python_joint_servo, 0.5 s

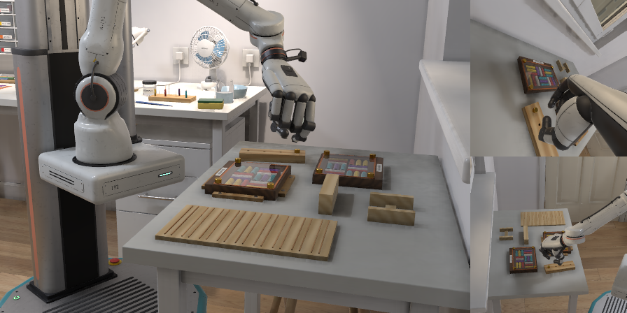R joints -41 3 118 -62 61 65, 507 232 52, -4 -14 -99, 96 -27 0, 11, tips 24 44 155, 25 90 157, 9 61 105, -14 57 93, -30 56 84. Torso joints 313. Base. Camera 1339 -787 377, -68 68 -27, 71 71 1
arm.servo_j([-0.720, 0.055, 2.063, -1.087, 1.073, 1.126])
arm.gripper.move(0.011)
arm.move_thumb(0.024, 0.044, 0.155)
arm.move_index(0.025, 0.090, 0.157)
arm.move_middle(0.009, 0.061, 0.105)
arm.move_ring(-0.014, 0.057, 0.093)
arm.move_little(-0.030, 0.056, 0.084)
torso.move(0.313)
base.move(0.000, 0.000, 0.000)

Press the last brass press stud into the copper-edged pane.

arm.servo_j([-0.741, 0.108, 2.042, -1.093, 1.052, 1.178])
arm.move_middle(0.008, 0.062, 0.105)
